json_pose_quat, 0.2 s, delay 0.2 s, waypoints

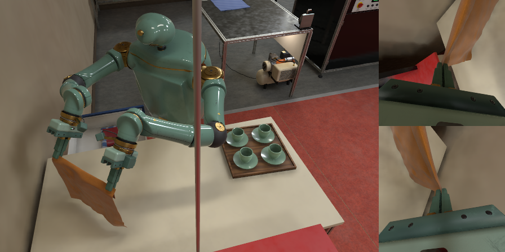R 696 -43 1073, 70 -2 -71, 71 -1 70, 2. L 701 208 1076, 70 1 -72, -72 -1 -70, 2. Base. Camera 968 669 1774, -61 -38 -69, -51 86 -2
{"right": {"position": [0.696, -0.043, 1.073], "rotation": [0.272, 0.660, 0.647, 0.266], "gripper": 0.002}, "left": {"position": [0.701, 0.208, 1.076], "rotation": [0.268, -0.659, 0.652, -0.265], "gripper": 0.002}, "base": [0.000, 0.000, 0.000]}

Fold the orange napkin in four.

{"right": {"position": [0.678, -0.043, 1.058], "rotation": [0.269, 0.663, 0.647, 0.264], "gripper": 0.006}, "left": {"position": [0.687, 0.211, 1.056], "gripper": 0.000}, "base": [0.000, 0.000, 0.001]}
